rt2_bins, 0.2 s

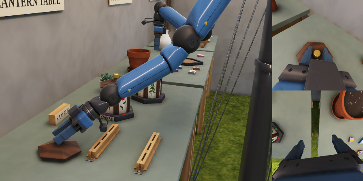R 408 -490 215, 5 -4 -100, 9 -99 5, 94. L 652 477 59, 73 33 -60, 42 -91 1, 38. Base. Camera 279 1402 538, 12 -94 -30, -99 -14 4

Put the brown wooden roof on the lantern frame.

0 128 128 128 128 128 128 0 128 128 128 128 128 128 254 128 128 128
